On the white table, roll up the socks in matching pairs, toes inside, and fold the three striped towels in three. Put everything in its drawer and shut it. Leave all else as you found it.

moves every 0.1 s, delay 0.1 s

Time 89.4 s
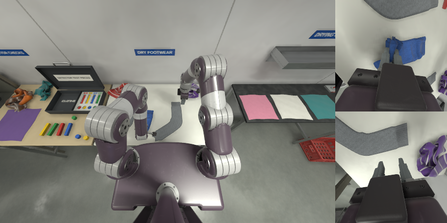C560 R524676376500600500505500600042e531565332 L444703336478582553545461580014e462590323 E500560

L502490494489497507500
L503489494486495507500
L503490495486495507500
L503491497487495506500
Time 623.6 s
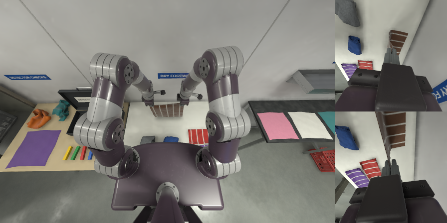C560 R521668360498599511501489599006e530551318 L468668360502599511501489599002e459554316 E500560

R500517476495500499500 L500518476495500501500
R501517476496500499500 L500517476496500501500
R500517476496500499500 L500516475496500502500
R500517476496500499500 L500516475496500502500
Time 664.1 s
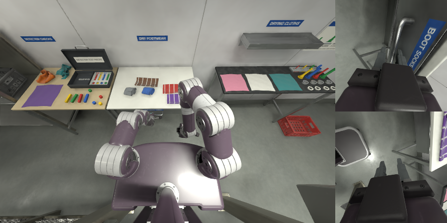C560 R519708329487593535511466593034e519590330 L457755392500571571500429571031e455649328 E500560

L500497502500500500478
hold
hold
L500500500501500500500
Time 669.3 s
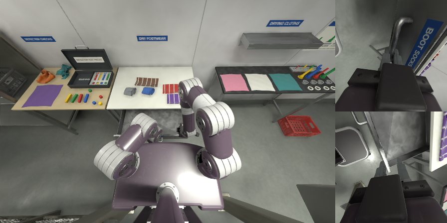C560 R519708330487593535511466593034e519589330 L458754324500570571499429570012e474652306 E500560

Le506504505
L500499499500500500500
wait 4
L500499499500500500510
L500499499500500500503
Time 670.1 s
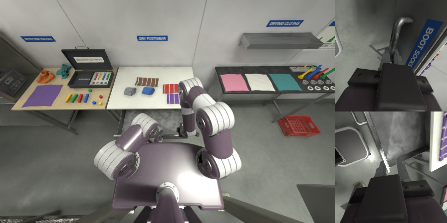C560 R519708330487593535511466593034e519589330 L458754324500570571499429570012e475652306 E500560

L500499499500500500517
hold
hold
hold
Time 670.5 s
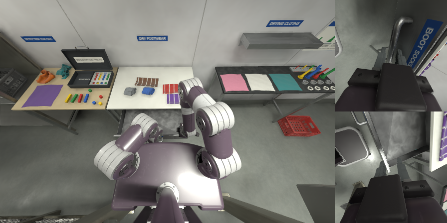C560 R519708330487593535511466593034e519590330 L458754324500570571499429570030e475652306 E500560

R501499500500500500503 L500498497499500500500
R502499502498500499500 L500494491495501500500
R504499505497499499500 L500488486492501500500
R506499508497499499500 L500482485491501500500
R509500513496499498504 L501478488490503501506
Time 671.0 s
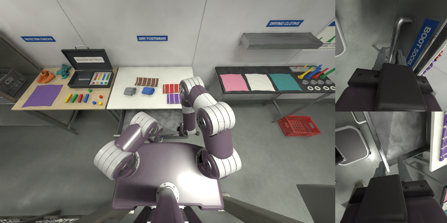C560 R521708332488594532510469594037e522588332 L458751320500576565500435576030e476645309 E500560

R514502520493499495500 L502474494488505503500
R518504526490498493503 L502470500487507505504
R521504530488498493500 L503467504487508505500
R521504531489499494500 L504466505488509505503
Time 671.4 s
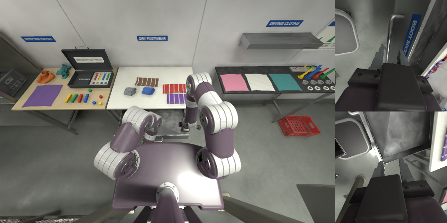C560 R527710341494598521506479598044e530584335 L458739318501586551509449586041e473627320 E500560

R518504527491499496500 L505467507489511505500
R514503522493498498504 L506469509490511504503
R511502519495498499500 L506472511492511504500
R510502517496499498500 L506475512492510504504
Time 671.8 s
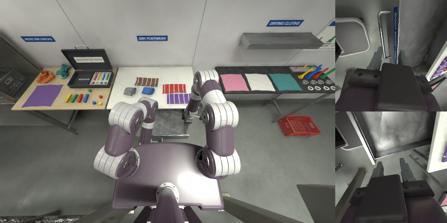C560 R534712352498600508503492600048e536586339 L460726321501593537525464590047e470608326 E500560

R510501515496499498500 L507477514493509503500
R508501512496499499500 L507478516493509503500
R505501510496499500500 L506481515494508503500
R503501506498500500503 L504488509496505502500
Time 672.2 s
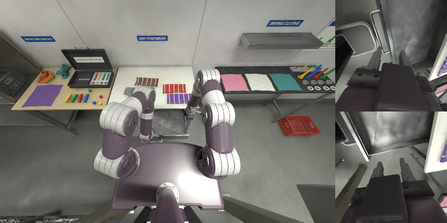C560 R538713358500600502502498600048e539588341 L463716327501596527539475589051e469593328 E500560

hold
R500499499500500500500 L500498499
hold
hold
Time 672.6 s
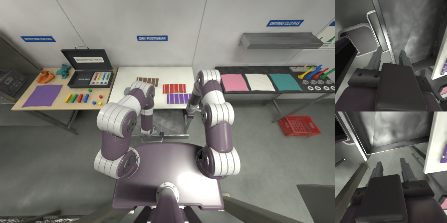C560 R538713359500600500501500600051e539588342 L464714329500597524542478588051e469591328 E500560

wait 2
L500500499
hold
L499500499
hold
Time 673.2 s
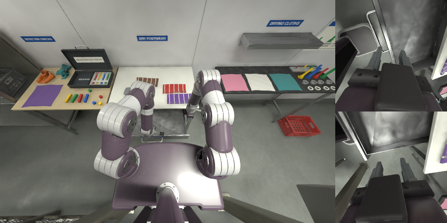C560 R538713359500600500501500600051e539588342 L464715329500597525542478588051e469591328 E500560

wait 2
L500500500500501500500
L502500501499504501500
L504501504499509502500
L507502507499516503500
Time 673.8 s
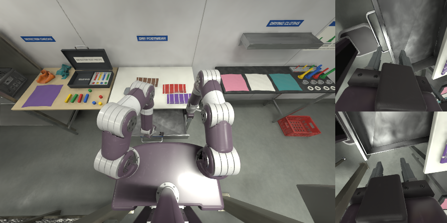C560 R538713359500600500501500600051e539588342 L465715329501597524546479586051e469591328 E500560

L511504510498524504500
L514504513497531505500
L516504516497536506500
L518504518497541506500
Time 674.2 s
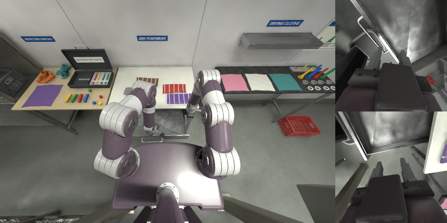C560 R538713359500600500501500600051e539588342 L469717334502598520576485564051e472592330 E500560

L520503519497546506500
L522502520497550506500
Re500501501 L523501521497552506500e508502499
L522499521498553506500
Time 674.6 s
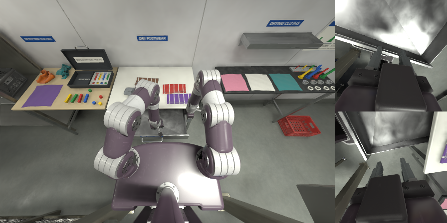C560 R538713359500600500501500600051e539588342 L478719343504599513600496501051e475593330 E500560

L522496520498553506500
L521495519497552505500
L520494518497550504500
L519493516498547503500
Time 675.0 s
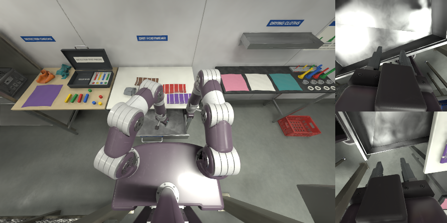C560 R538713359500600500501500600051e539588342 L488717352503600506573502431051e479593331 E500560

L517493514498543503500
L514493512498537502500
L511493509498531502500
L509494507499525501500
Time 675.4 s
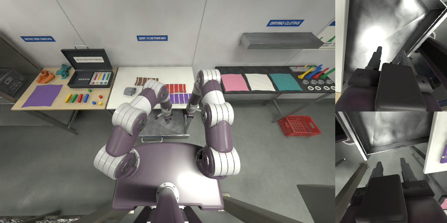C560 R538713359500600500501500600051e539588342 L495714357501600501521501402051e482594332 E500560

L506496505499517501500
L503497502500510500500
hold
hold
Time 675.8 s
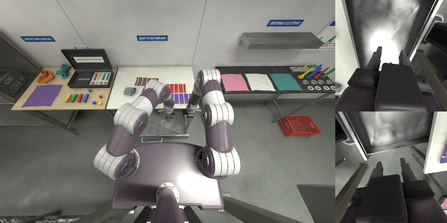C560 R538713359500600500501500600051e539588342 L497713359500600500498500400051e483594331 E500560

hold
hold
B501500500
B507499500
B518498500
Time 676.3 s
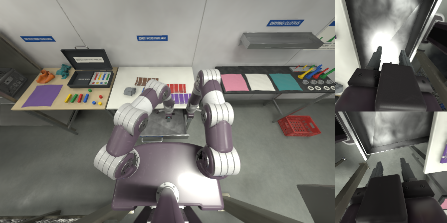C560 R538713359500600500501500600051e539588343 L497713360500600500499500400051e483594333 E500560

B531496501
B542494501
B549493501
B552493500
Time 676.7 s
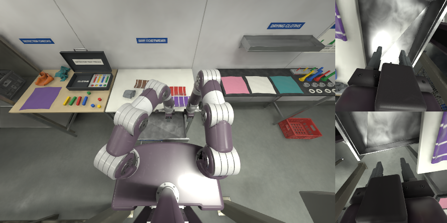C560 R539713360500600500501500600051e539588346 L497713360500600501499501400051e483594336 E500560

B552493500
L499498497 B549494501
B541495501
L499498497500500500500 B530496500
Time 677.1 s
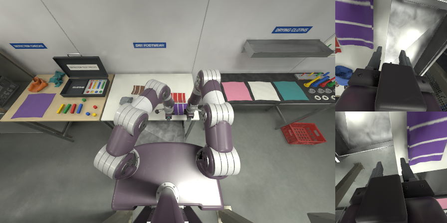C560 R538713358500600500501500600051e539587342 L497713359500600500499500400051e483593332 E500560

B517497500
hold
hold
hold
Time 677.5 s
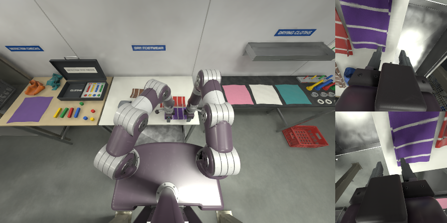C560 R538713357500600500501500600051e538587340 L497713358500600500499500400051e483593330 E500560

hold
hold
hold
hold
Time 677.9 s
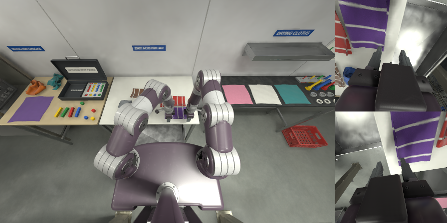C560 R538713359500600500501500600051e539588342 L497713360500600500499500400051e483594332 E500560

hold
hold
hold
R502510509498500500497 L502510510498500500497
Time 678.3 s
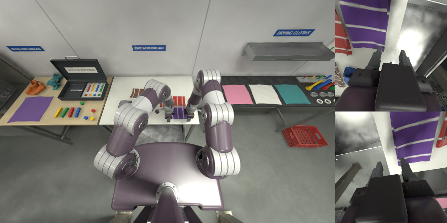C560 R538713359500600500501500600051e539588342 L497713359500600500499500400051e483594332 E500560

R504521518496500500494 L504521519496500500495
R505524518495500500500 L504524519495500500500
R503520513496499500500 L503521514496500500500
R501516506 L502517506
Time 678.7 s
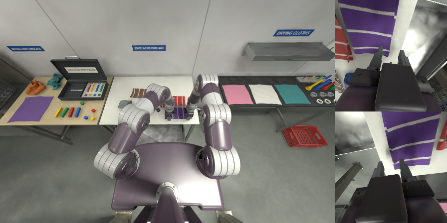C560 R540721364500600494501506600045e540599344 L499721366500600494499494400046e482607335 E500560

R500514501 L500513501
R499512498 L499510499
R499510499500500499497 L499508499501500500497
hold
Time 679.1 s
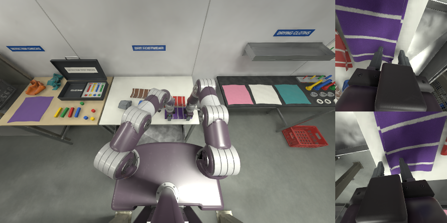C560 R540727366500600493500507600045e540605345 L499727367500600493499493400046e482613335 E500560

R500501500 L500501500
hold
hold
hold
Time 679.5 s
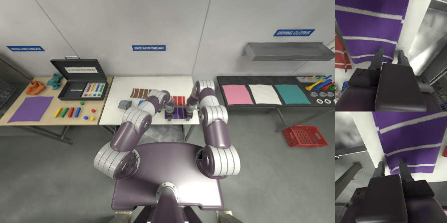C560 R541728366501600493501507600042e540606345 L499728367499600493499493400042e482613335 E500560

hold
R499500499505500500500 L499501499504500499500
R499501499509500500500 L499502499509500499500
R500501499511500500500 L499501499511500500500
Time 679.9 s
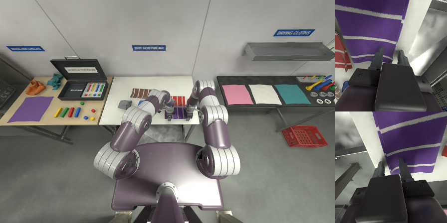C560 R540729366501600499500501600042e540605344 L499728367500600500499500400042e483612334 E500560

R500501499510500500495 L500501499510500500495
R499500500507500500500 L500500500507500500500
R499500500504501500495 L500499500503500500494
R499500501 L499500502502500500500
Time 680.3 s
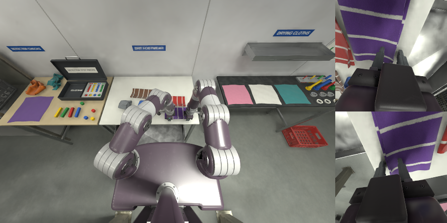C560 R540729366500600510501490600032e540604345 L499728368500600510499510400031e484610334 E500560

R499500504502500500494 L499500504502500500495
R499500505 L499500504
R499500503502500500490 L499500504502500500490
R499500504 L499500503
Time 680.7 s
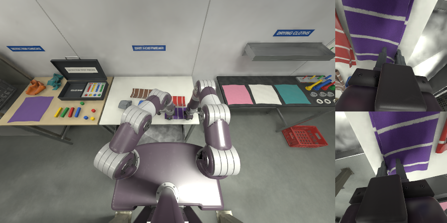C560 R540729368500599512501488599016e540604344 L499728369500599512499512401017e484610333 E500560

R500500503501500499492 L500500503501500500491
R500499504502500499500 L500500503501500500500
R500500502501500500495 L499499502
R499500502501500500495 L499499502501500500500
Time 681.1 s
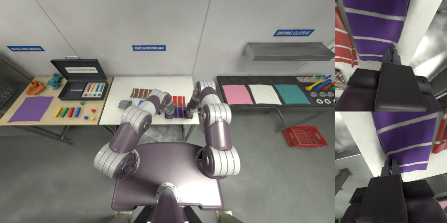C560 R541728370500599514501486599006e541604343 L499728371500599513499513401007e484611333 E500560

R499501501 L500499503501500500495
hold
hold
hold
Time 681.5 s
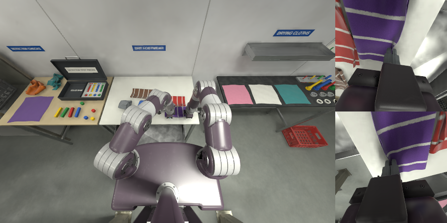C560 R540728370500599514501486599006e540604343 L499728372500599514499514401003e484611333 E500560

R500493500 L500491500500500498500
R500484501 L500482501500500496500
R499479500 L500478502499500496500
R498478499500500500500 L500478500498500496500
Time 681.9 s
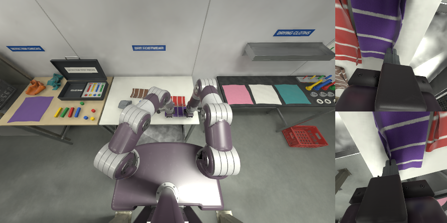C560 R540723370500599514501486599003e540599342 L499722372504599514499514401003e482605333 E500560

R498476499 L500476499
R498476497499500500490 L499476497
R497476496 L498476497499500501500
R497476496 L497476496
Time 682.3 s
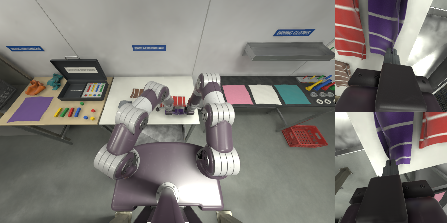C560 R540713370500599513501487599003e540590341 L499713371506599512499512401003e481596333 E500560

R497478496499500500500 L496478495
R496481494 L495481494499500500500
R492484492499500500500 L492484493
R488486490499500501500 L489486490499500501500
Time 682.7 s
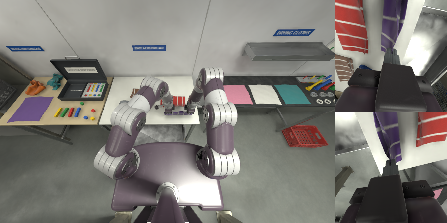C560 R538705368500599513501487599003e539582339 L497705369506599511499511401003e479587331 E500560

R483488486 L484488487
R480489484499500501500 L480489484499500501500
R479492482 L478492482
R478495482499500500500 L479494482
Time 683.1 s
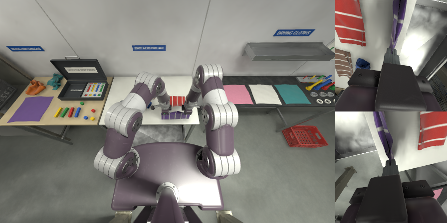C560 R531701362499599511501489599003e533577336 L490700364505599511499511401003e475581330 E500560

R479498481499500501500 L481498481499500501500
R482501480 L483501481
R483504479 L483504479
R483506478 L484506478
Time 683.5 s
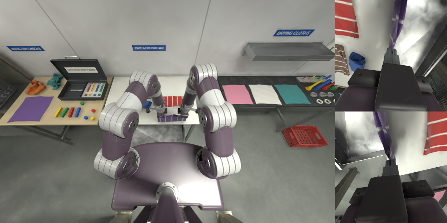C560 R523701354498599510501490599003e527576334 L482701356504599510499510400003e472578329 E500560

R484507478 L485508478
R486509480 L486509480
R489511484500500501500 L488510484
R491512488 L491512487
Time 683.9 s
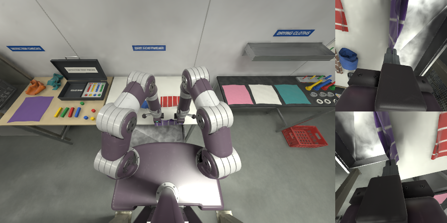C560 R517705347498599510501490599003e521579334 L476705348504599510499510401003e470580329 E500560

R493514492 L494515492e500513508
R495517495 L496518495e501517509
R497522497 L496522497
R498527497 L497526497
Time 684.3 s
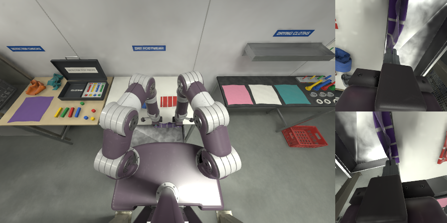C560 R515713344497599510501490599003e517586335 L474713346504599509499509400003e470587332 E500560

R498529497 L498529497
R498529498 L498530497
R499519499 L499519499
Re499507509 L500506499
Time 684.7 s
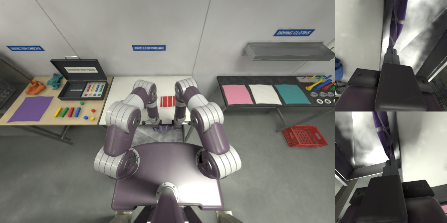C560 R514724344497599510501490599003e516598336 L473724345504599509499509400003e470598334 E500560

Re499500510
Re499500509
Re500500507
Re500500507 L500499500
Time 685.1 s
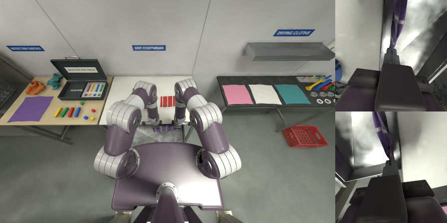C560 R514724344497599510501490599003e516598337 L473724345504599510499510400003e470598335 E500560

Re500500508
R501500500 L500499500
Re500500509
hold
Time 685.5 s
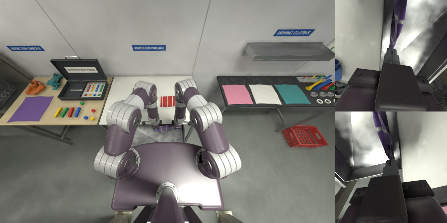C560 R514725344497599510501490599003e516598337 L473724345504599510499510400003e470598334 E500560

Re499499508
Re499499508
hold
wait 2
R500506501 L500506501501500500500
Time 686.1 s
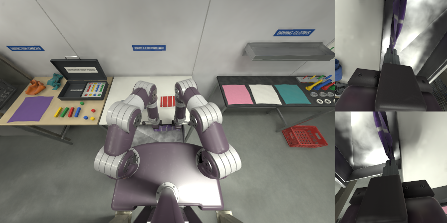C560 R514725344497599510501490599003e516598337 L473724345504599510499510400003e470598335 E500560

R500513503 L500513503
R500517503501500501500 L500517502
R500516501 L501516502501500500500
R500515500 L501515500
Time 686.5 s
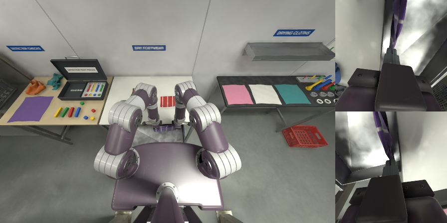C560 R515730345497599511501489599003e517604338 L474730346504599510499510401003e470604335 E500560

R500514499502500500500 L500514498502500500500
R500513497503500501500 L499513497503500499500
R500513495503500501500 L500513495503500498500
R500512494504500502500 L500512493504500498500
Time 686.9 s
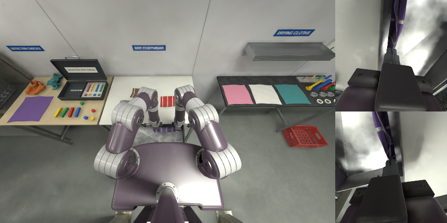C560 R514737345496599513501487599003e516611338 L474736346504599513499513401003e470611335 E500560

R500512491504500502500 L500512490504500499500
R500511489504500502500 L500512490504500499500
R500511489504500501500 L500511489504500498500
R500511490504500501500 L500510489504500498500
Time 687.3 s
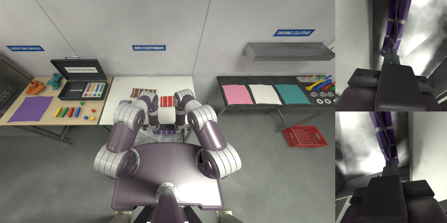C560 R514742341493598518502482598003e515617337 L474742343506598518499518402003e471617334 E500560

R500510489504499502500 L500510489504500498500
R500510489504499502500 L500510489504500498500
R501510489504500502500 L500510489504500498500
R501509489504500502500 L500509489504500498500
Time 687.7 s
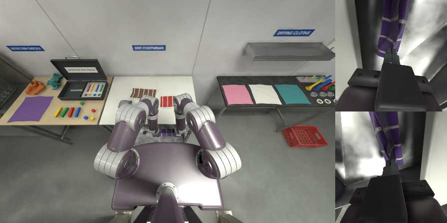C560 R514747337491597523501477597003e515624335 L473746338509597524500524403003e471623332 E500560

R500508489504500502500 L500509488504500498500
R500509488504500502500 L500509488504500498500
R500509488504500502500 L499508489504500498500
R500508488505500503500 L499507488505500498500
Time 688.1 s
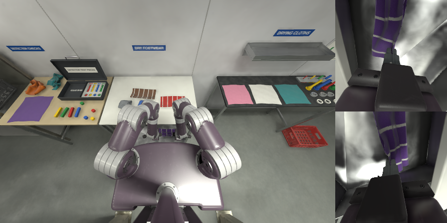C560 R514751333489595528502472596003e514630332 L473750334512595529501529404003e472629329 E500560

R500507488505500503500 L500507488505500498500
R500507489505500503500 L500507488505500497500
R500507488505500503500 L500507488505500497500
R500506488505500503500 L500507488505500497500
